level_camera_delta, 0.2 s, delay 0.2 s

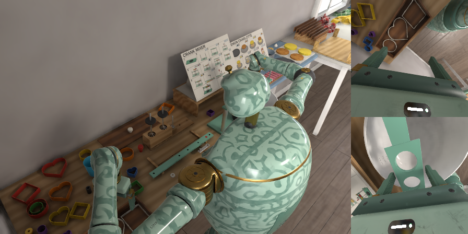R 430 924 1316, -2 100 -2, 67 0 -74, 80. L -202 825 528, 0 100 -1, 95 0 -30, 110. Base. Camera 1943, 0 65 76, 100 0 0

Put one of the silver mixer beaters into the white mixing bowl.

R500490499500500500500 L500500500 B500500500
